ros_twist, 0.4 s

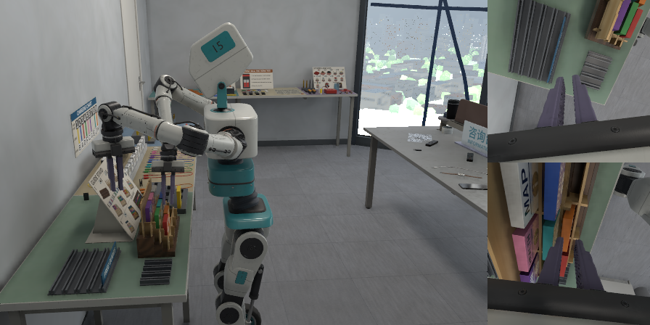R 303 131 160, 4 33 -94, -100 1 -4, 19. L 451 371 322, 1 -1 -100, -91 -42 -1, 14. Base. Camera 157 1817 864, -9 -95 -31, -100 10 0

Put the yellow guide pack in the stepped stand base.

right_twist: {linear: {x: -0.025, y: -0.163, z: 0.113}, angular: {x: -0.20, y: 0.03, z: -0.01}}
right_gripper: {position: 0.025}
left_twist: {linear: {x: 0.000, y: 0.000, z: 0.000}, angular: {x: 0.00, y: 0.00, z: 0.00}}
left_gripper: {position: 0.014}
cmd_vel: {linear: {x: 0.000, y: 0.000}, angular: {z: 0.000}}
